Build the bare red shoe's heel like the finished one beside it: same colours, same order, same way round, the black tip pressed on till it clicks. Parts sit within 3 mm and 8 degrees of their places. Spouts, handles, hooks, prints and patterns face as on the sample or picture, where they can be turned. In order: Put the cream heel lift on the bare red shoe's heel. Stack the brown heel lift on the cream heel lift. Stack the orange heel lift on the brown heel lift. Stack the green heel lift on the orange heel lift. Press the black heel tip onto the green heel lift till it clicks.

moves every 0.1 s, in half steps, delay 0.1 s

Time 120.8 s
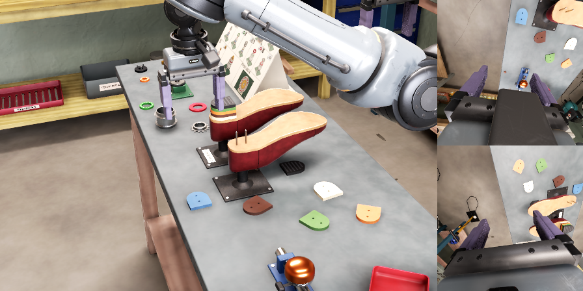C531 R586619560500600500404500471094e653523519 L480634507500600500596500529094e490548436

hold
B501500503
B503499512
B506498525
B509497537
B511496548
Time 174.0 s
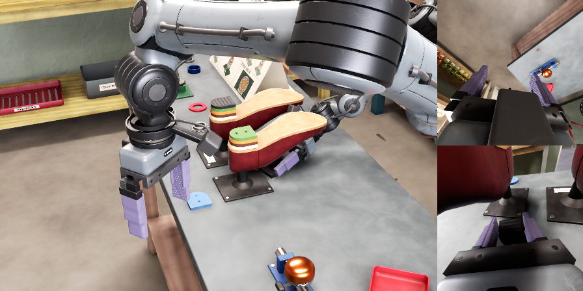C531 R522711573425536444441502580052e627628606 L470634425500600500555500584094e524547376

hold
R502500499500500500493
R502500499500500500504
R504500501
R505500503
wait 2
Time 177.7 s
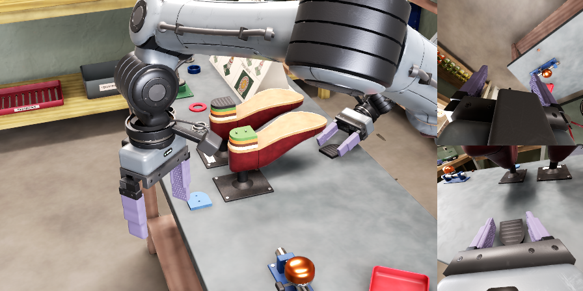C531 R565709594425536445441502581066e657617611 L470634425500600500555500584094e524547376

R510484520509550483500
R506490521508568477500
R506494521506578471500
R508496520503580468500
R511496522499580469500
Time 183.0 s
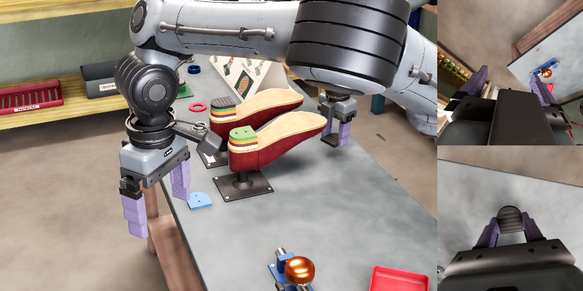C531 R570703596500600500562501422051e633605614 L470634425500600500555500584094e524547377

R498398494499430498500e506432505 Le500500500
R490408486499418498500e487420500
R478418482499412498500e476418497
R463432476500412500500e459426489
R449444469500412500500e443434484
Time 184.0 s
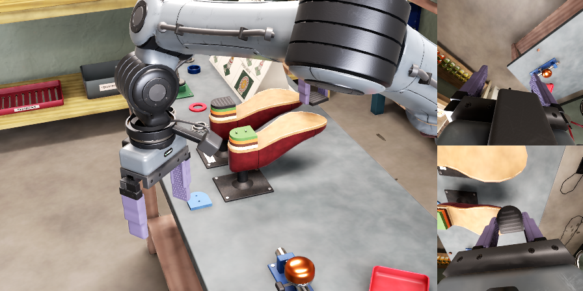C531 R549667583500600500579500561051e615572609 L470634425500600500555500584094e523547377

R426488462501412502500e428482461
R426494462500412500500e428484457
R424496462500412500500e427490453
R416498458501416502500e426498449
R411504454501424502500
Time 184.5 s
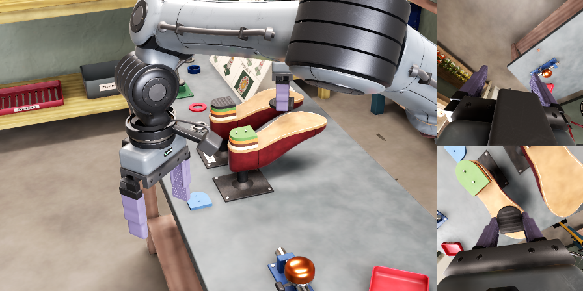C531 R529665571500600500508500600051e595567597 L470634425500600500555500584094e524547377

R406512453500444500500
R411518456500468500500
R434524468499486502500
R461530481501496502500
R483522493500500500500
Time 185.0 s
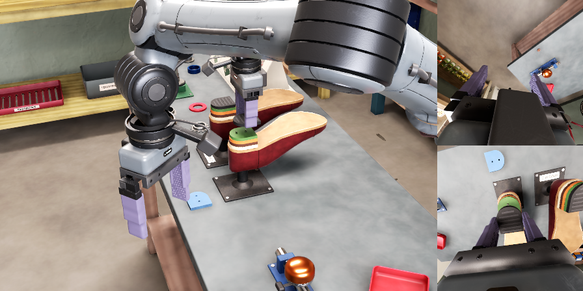C531 R507669560499600500471500596051e575571580 L470634425500600500555500584094e523547377

R495510497
R499502502
hold
hold
R500508500
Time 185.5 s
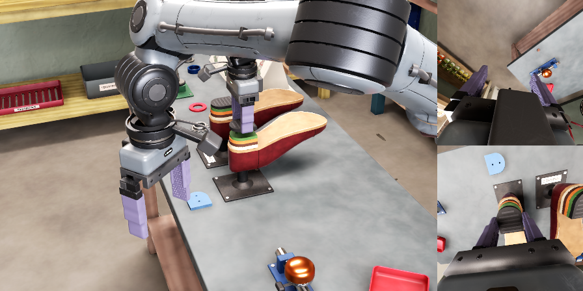C531 R506672559499600500471500596051e573574577 L470634425500600500555500584094e523547376

R501514502
R502520499
R502520499
R500512500
hold
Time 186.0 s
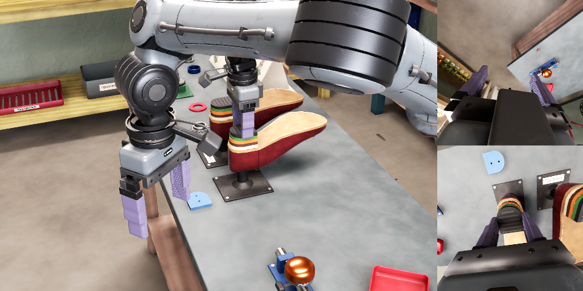C531 R506675559499600500471500596051e572576577 L470634425500600500555500584094e523547376

hold
R500510500
R500518500
R502528499
R502536499
R502540499
R502540499
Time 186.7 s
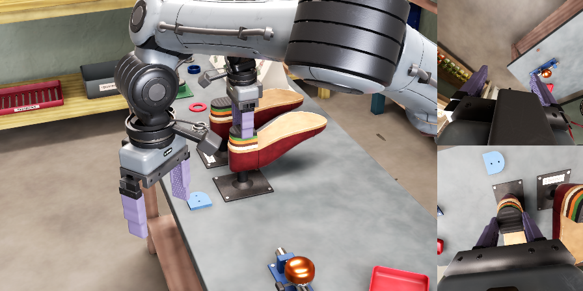C531 R506676559499600499471501596051e572576577 L470634426500600500555500584094e523547376

hold
R502536499
R500526500
R500512500
R500504500
R500496500
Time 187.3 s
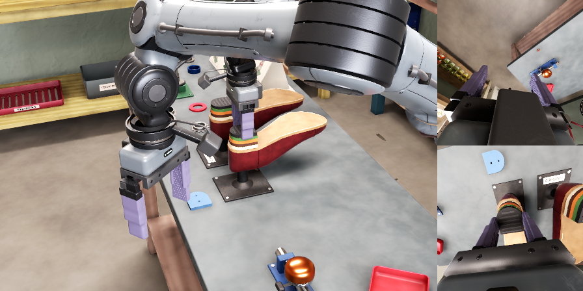C531 R506676559500600500471500596051e572576577 L470634425500600500555500584094e523547376

R500494500
hold
hold
hold
R500494500501498502512
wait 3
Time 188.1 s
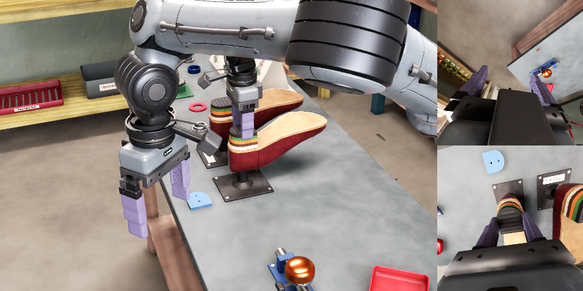C531 R506676559500600500471500596051e572576577 L470634425500600500555500584094e524547376

hold
hold
R500498500
R500488500
R500476500
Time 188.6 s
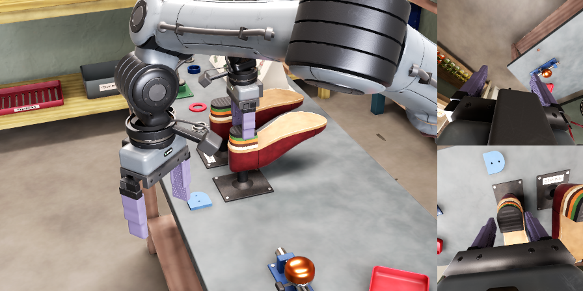C531 R506675559499600500470500595063e572576577 L470634425500600500555500584094e523547376

R500456500
R500440500
R500438500
R500446500
R500462500
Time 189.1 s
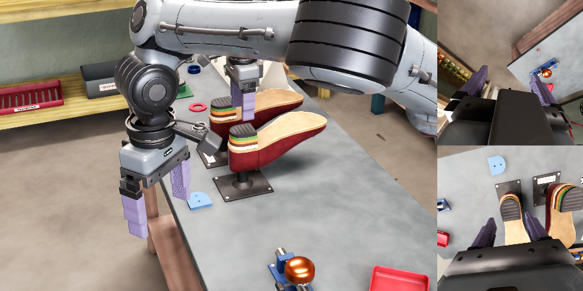C531 R506661559499600500470500595063e575568578 L470634425500600500555500584094e523547376

R500476500
R500490500
hold
hold
hold
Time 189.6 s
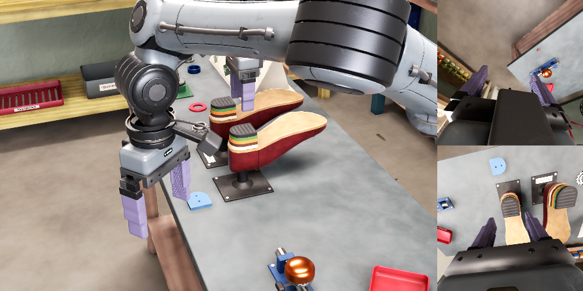C531 R506656559499600500470500595063e575565577 L470634425500600500555500584094e523547376

hold
hold
hold
hold
hold
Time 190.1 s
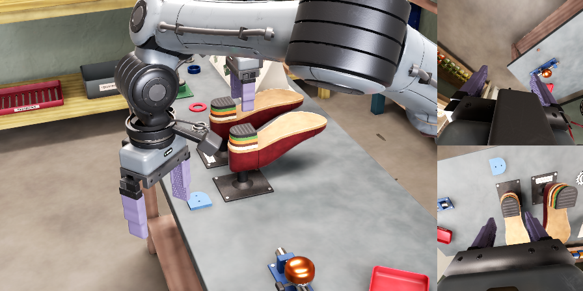C531 R506656559499600500470500595063e575565577 L470634425500600500555500584094e523547376

done
